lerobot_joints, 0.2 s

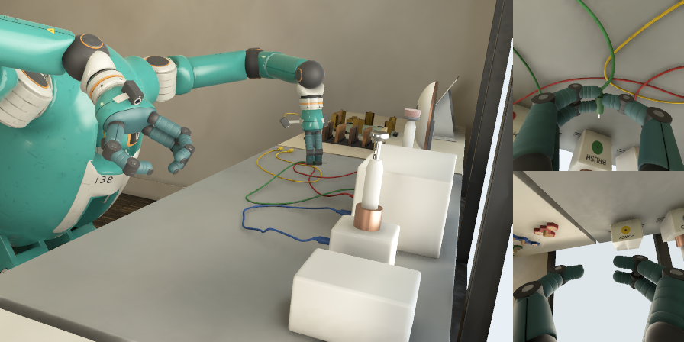R joints 79 117 -40 140 57 -67 -4, 509 -381 1003, 78 -25 -57, 30 95 1, 37, tips 0 -28 129, 12 27 130, -12 27 130. L joints 105 87 -70 107 95 -81 -23, 535 305 876, 15 -4 -99, -36 93 -9, 3, tips 0 13 129, 12 -6 130, -12 -8 131. Torso joints 361. Base. Camera 872 -971 1189, -35 90 -25, 92 38 8
{"right_j1.pos": 78.7, "right_j2.pos": 117.2, "right_j3.pos": -39.9, "right_j4.pos": 140.2, "right_j5.pos": 56.7, "right_j6.pos": -67.1, "right_j7.pos": -4.3, "right_grip.pos": 29, "right_thumb_x.pos": 0.0, "right_thumb_y.pos": -27.5, "right_thumb_z.pos": 129.4, "right_index_x.pos": 11.5, "right_index_y.pos": 26.6, "right_index_z.pos": 130.4, "right_middle_x.pos": -11.5, "right_middle_y.pos": 26.6, "right_middle_z.pos": 130.4, "left_j1.pos": 105.5, "left_j2.pos": 87.3, "left_j3.pos": -70.5, "left_j4.pos": 106.8, "left_j5.pos": 94.8, "left_j6.pos": -80.6, "left_j7.pos": -23.3, "left_grip.pos": 2, "left_thumb_x.pos": 0.0, "left_thumb_y.pos": 12.5, "left_thumb_z.pos": 129.1, "left_index_x.pos": 11.5, "left_index_y.pos": -6.1, "left_index_z.pos": 130.0, "left_middle_x.pos": -11.5, "left_middle_y.pos": -8.4, "left_middle_z.pos": 130.9, "t1.pos": 361.0, "forward.pos": 0.0, "left.pos": 0.0, "turn_left.pos": 0.0}

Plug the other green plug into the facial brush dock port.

{"right_j1.pos": 78.8, "right_j2.pos": 117.2, "right_j3.pos": -39.8, "right_j4.pos": 140.2, "right_j5.pos": 56.8, "right_j6.pos": -67.1, "right_j7.pos": -4.4, "right_grip.pos": 29, "right_thumb_x.pos": 0.0, "right_thumb_y.pos": -27.3, "right_thumb_z.pos": 129.1, "right_index_x.pos": 11.5, "right_index_y.pos": 26.4, "right_index_z.pos": 130.3, "right_middle_x.pos": -11.5, "right_middle_y.pos": 26.4, "right_middle_z.pos": 130.3, "left_j1.pos": 105.5, "left_j2.pos": 84.6, "left_j3.pos": -72.3, "left_j4.pos": 93.0, "left_j5.pos": 96.4, "left_j6.pos": -79.5, "left_j7.pos": -47.3, "left_grip.pos": 0, "left_thumb_x.pos": 0.0, "left_thumb_y.pos": -10.9, "left_thumb_z.pos": 109.7, "left_index_x.pos": 11.5, "left_index_y.pos": 13.9, "left_index_z.pos": 115.6, "left_middle_x.pos": -11.5, "left_middle_y.pos": 13.6, "left_middle_z.pos": 115.4, "t1.pos": 360.4, "forward.pos": 0.2, "left.pos": 0.0, "turn_left.pos": 0.0}
